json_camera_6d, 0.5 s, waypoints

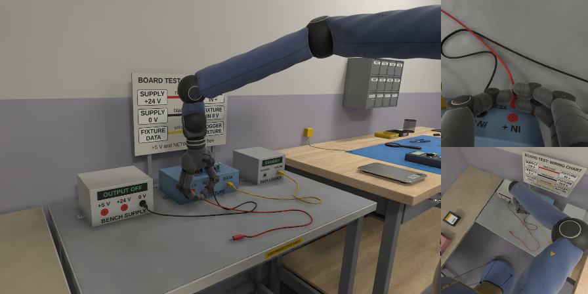R -69 169 1008, 5 96 28, -81 20 -55, 1, tips 0 -14 159, 15 6 161, -15 12 160. Base. Camera 437, 3 -97 -23
{"arm": {"position": [-0.069, 0.169, 1.008], "rotation": [0.586, 0.200, -0.785, -0.809, 0.205, -0.551], "gripper": 0.001, "thumb": [0.000, -0.014, 0.159], "index": [0.015, 0.006, 0.161], "middle": [-0.015, 0.012, 0.160]}, "base": [0.000, 0.000, 0.000]}

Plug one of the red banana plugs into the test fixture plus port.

{"arm": {"position": [-0.076, 0.164, 1.016], "rotation": [0.586, 0.209, -0.783, -0.809, 0.211, -0.549], "gripper": 0.000, "thumb": [0.000, 0.004, 0.147], "index": [0.015, -0.009, 0.150], "middle": [-0.015, -0.004, 0.152]}, "base": [0.000, 0.000, 0.000]}
